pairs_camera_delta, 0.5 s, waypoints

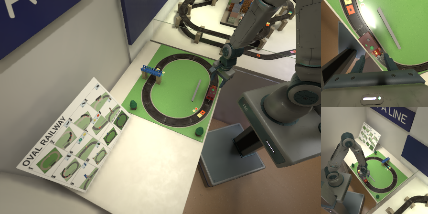R 318 -140 904, -1 50 87, -59 -70 40, 56. Base. Camera 1617, 2 -51 -86

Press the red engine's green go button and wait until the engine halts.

position x=-6 y=+18 z=+6 rotation rx=-0.3 ry=-0.1 rz=+0.0 | base forward=+0 left=+0 turn_left=+0.0
